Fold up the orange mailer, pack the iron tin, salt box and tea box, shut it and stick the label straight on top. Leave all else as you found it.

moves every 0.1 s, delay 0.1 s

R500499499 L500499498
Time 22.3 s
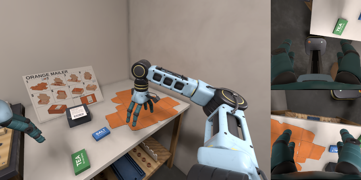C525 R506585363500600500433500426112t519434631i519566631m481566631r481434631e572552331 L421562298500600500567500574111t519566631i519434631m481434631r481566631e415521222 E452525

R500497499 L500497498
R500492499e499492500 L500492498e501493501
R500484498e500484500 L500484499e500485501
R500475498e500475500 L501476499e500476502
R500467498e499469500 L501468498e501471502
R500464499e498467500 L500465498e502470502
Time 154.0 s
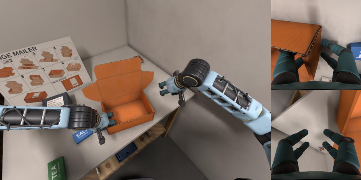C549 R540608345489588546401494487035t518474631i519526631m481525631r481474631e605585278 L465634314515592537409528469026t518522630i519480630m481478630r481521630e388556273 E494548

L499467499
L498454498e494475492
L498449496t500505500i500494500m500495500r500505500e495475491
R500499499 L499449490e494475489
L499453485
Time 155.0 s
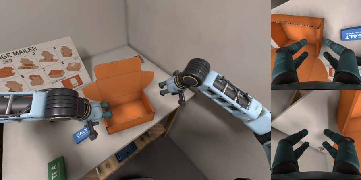C549 R540608345489588545401494487035t518474631i519526631m481525631r481474631e605585279 L464609310515592537409528469040t518528631i519472631m481472631r481528631e384544267 E494548

L500499499
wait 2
R501499498 L500499499
R501499497
L500498499
hold
R500499499 L500499499
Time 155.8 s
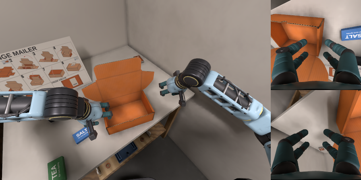C549 R540608344489588545401494487035t518474631i519526631m481525631r481474631e605585278 L464609310515592537409528469040t518528631i519472631m481472631r481528631e384544267 E494548

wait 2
Re495507499
Re485522497
Re473537494
Re463546492
R500500499e455548490
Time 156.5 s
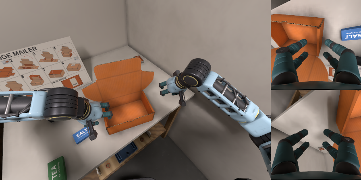C549 R540607345489588545401494487035t518474631i519526631m481525631r481474631e602590277 L464609310515592537409528469040t518528631i519472631m481472631r481528631e384544267 E494548

Re449546489
Re444542489
Re443535489
Re457524492
hold
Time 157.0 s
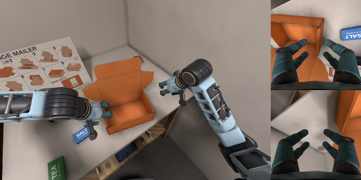C549 R540607345488588545401493487035t518474631i519526631m481525631r481474631e583608273 L464609310515592537409528469040t518528631i519472631m481472631r481528631e384544267 E494548

hold
hold
hold
hold
R502500508501499500500t500489500i500511500m500511500r500489500
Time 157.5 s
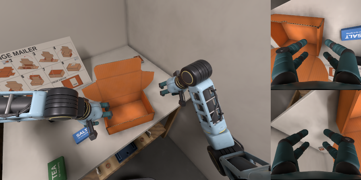C549 R540608344489588545401494487035t518474631i519526631m481525631r481474631e576611272 L464609310515592537409528469040t518528631i519472631m481472631r481528631e384544267 E494548

R504501517t500478500i500522500m500523500r500477500
R507503530502498500500t500480500
R508503538503497500500
R509503544503496500500
R508503546504496500500
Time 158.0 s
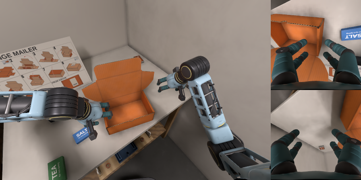C549 R542609354488588546401494485077t518453631i519546632m481547631r481453631e577609275 L464609310515592537409528469040t518528631i519472631m481472631r481528631e384544267 E494548

R506503547504497500500
R503502547504497500500e491486522
R499501547504497500500
R495500547504496500500
R490499547505496500500
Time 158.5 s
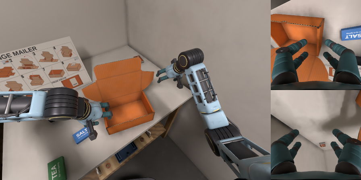C549 R543610373485586549402495480079t518452631i519547631m481548631r481452631e575603284 L464609310515592537409528469040t518528631i519472631m481472631r481528631e384544267 E494548

R487498546505496500500
R484498545504496500500
R482497544504496500500
R480497543504497500500
R480497543505497500500
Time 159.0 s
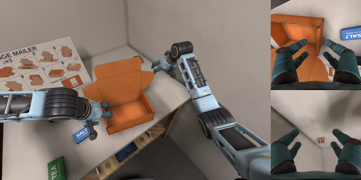C549 R537610391482584551404496474079t518452631i519547631m481548631r481452631e568594294 L464609310515592537409528469040t518528631i519472631m481472631r481528631e384544267 E494548

R481497541504497500500
R483496537504497500500
R488497525
hold
hold
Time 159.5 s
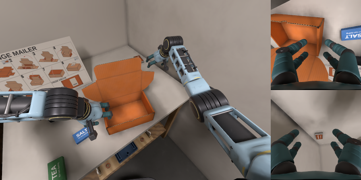C549 R531609406480582553405497470079t518452631i519548631m481548631r481452631e559580303 L464609310515592537409528469040t518528631i519472631m481472631r481528631e384544267 E494548

hold
R500499499
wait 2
R501499498 B500500501
R503499498 B500499502
R504499497 B500498503
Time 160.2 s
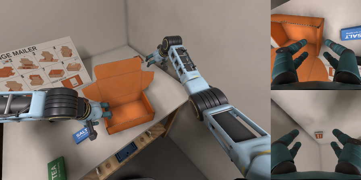C549 R530609407480582554405497470079t518452631i519548631m481548631r481452631e558579303 L464609310515592537409528469040t518528631i519472631m481472631r481528631e384544267 E494548

R506499497500501500500 B501498505
R508499496 B501498506
R508500496500502500500 B501498507
R509500495500502500500 B500497508
R510499494501503500500 B501496509
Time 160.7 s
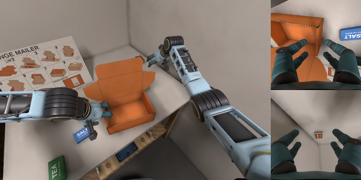C549 R532609406481582554404497471079t518452631i519548631m481548631r481452631e560580303 L464609310515592537409528469040t518528631i519472631m481472631r481528631e384544267 E494548

R512499494 B501496510
R514500494500503500500 B501496511
R515500494500503500500 B501495512
R515499492500503500500 B501494513
R517499491500504500500 B502494514
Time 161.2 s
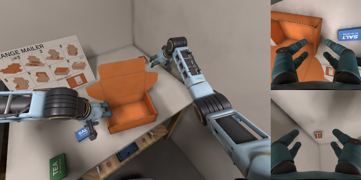C549 R537609404483581556403497475079t518452631i519548631m481548631r481452631e563583301 L464609310515592537409528469040t518528631i519472631m481472631r481528631e384544267 E494548

R519499491500504500500 B502494515
R519500490500504500500 B502494516
R519500490500504500500 B501494517
R520499488500505500500 B501493518
R521499488500505500500 B502493519
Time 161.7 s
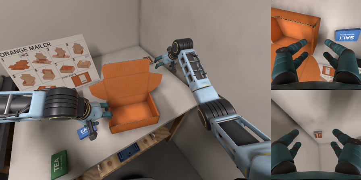C549 R544609401486581556402497480079t518452631i519548631m481548631r481452631e567587298 L464609310515592537409528469040t518528631i519472631m481472631r481528631e384544267 E494548

R523499487500505500500 B502492520
R523500487500505500500 B502492520
R523500486500505500500 B502492521
R524499485500505500500 B503492521
R524499484499506500500 B502491522
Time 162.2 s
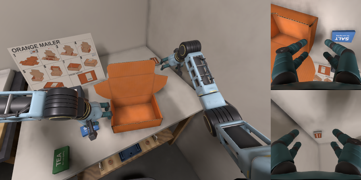C549 R553609396490581558401497487079t518452631i519548631m481548631r481452631e573592294 L464609310515592537409528469040t518528631i519472631m481472631r481528631e384544267 E494548

R524500484499506500500e510509489 B502491523
R526499483500506500500 B502491524
R525499482500506500500 B503490524
R525500481500506500500 B503490524
R526500480500507500500 B503490525
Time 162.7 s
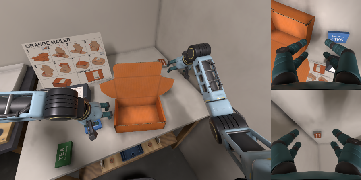C549 R562609390494581558400497494079t518452631i519548631m481548631r481452631e578596290 L464609310515592537409528469040t518528631i519472631m481472631r481528631e384544267 E494548

R526500480500507500500 B502490525
R525499479500507500500 B502490526
R525499478499507500500 B503490526
R525499477499507500500 B503490526
R525500478499507500500 B503490526
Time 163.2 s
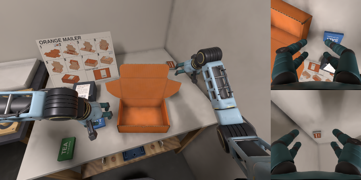C549 R573609383500581558400497504079t518452631i519548631m481548631r481452631e584599283 L464609310515592537409528469040t518528631i519472631m481472631r481528631e384544267 E494548

R525500477500507500500 B502490526
R524499476500506500500 B503490526
R524499475500507500500 B503490526
R524499475500507500500 B503489526
R523500475500507500500 B502489526
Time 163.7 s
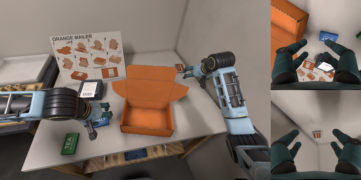C549 R583609374505581558401497513079t518452631i519548631m481548631r481452631e589602276 L464609310515592537409528469040t518528631i519472631m481472631r481528631e384544267 E494548

R523500474500507499500 B502490526
R522500473499507499500e507506481 B503490526
R520499474499507499500 B503490526
R519500475499506500500 B503490525
R519500474500506500500 B502491524
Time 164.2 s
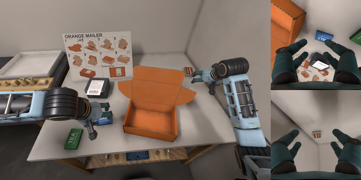C549 R592609364511581557403497522079t518452631i519548631m481548631r481452631e593605268 L464609310515592537409528469040t518528631i519472631m481472631r481528631e384544267 E494548

R519499473500506500500 B502491524
R518499474500507500500 B502491524
R517499474499507500500 B503490524
R516500475499506500500 B503491523
R516500475499506500500 L500500500 B502491522
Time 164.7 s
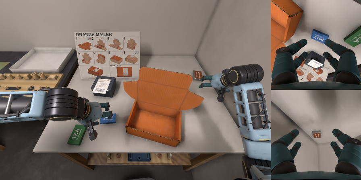C549 R599609354515581556405497531079t518452631i519548631m481548631r481452631e596607260 L464609310515592537409528469040t518528631i519472631m481472631r481528631e384544267 E494548

R514500476500506500500 B502492521
R513499475500506500500 B502492521
R513499476500506500500 B502492521
R512499478500505499500 B502492520
R512500478500505499500 B502492518
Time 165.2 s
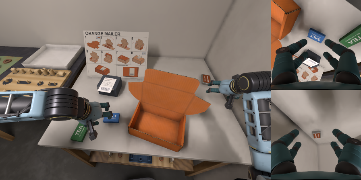C549 R605609344519581555408496538079t518452631i519548631m481548631r481452631e596609252 L464609310515592537409528469040t518528631i519472631m481472631r481528631e384544267 E494548

R511500479500505500500 B502493517
R510500479499505500500 B502493517
R509499480499504500500 B502494516
R508499481499504500500 B501494515
R508499482500504500500 B501495514
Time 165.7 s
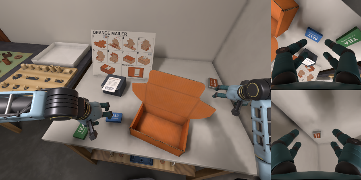C549 R609609336523581553410497544079t518452631i519548631m481548631r481452631e596610245 L464609310515592537409528469040t518528631i519472631m481472631r481528631e384544267 E494548

R507499483500504500500 B501495514
R506499485 B501495512
R505500486500503499500 B501495511
R505500487500503500500 B501496510
R504500488 B501497509
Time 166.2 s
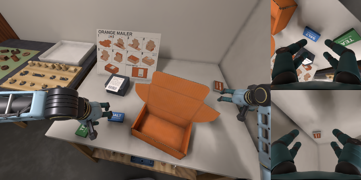C549 R612609330525581552412497548079t518452631i519548631m481548631r481452631e595611240 L464609310515592537409528469040t518528631i519472631m481472631r481528631e384544267 E494548

R503499490500502500500 B501497508
R503499491500502500500 B501497507
R503499492 B501498505
R503499493500502500500 B500499504
R501499495e497502500 B500499503
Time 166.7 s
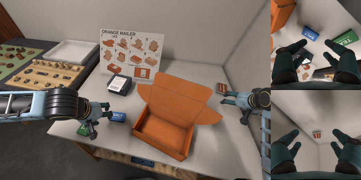C549 R614609326527581551414497551079t518452631i519548631m481548631r481452631e594611237 L464609310515592537409528469040t518528631i519472631m481472631r481528631e384544267 E494548

R500499496
B500499501
R500500498
hold
hold
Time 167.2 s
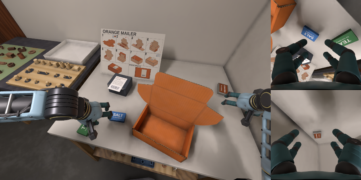C549 R614609325528581551414497552079t518452631i519548631m481548631r481452631e593612237 L464609310515592537409528469040t518528631i519472631m481472631r481528631e384544267 E494548

hold
hold
R506499511501499499500
R513498525501498499500
R522497542502497498500
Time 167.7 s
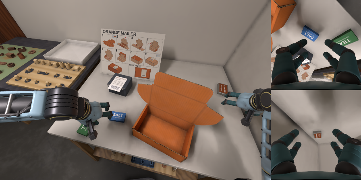C549 R615609326528581551414497551079t518452631i519548631m481548631r481452631e594612237 L464609310515592537409528469040t518528631i519472631m481472631r481528631e384544268 E494548

R529497553502496497500
R533497560503496496500
R534497563504496496500
R534501562504496496500
R531508557504496496500e506482538
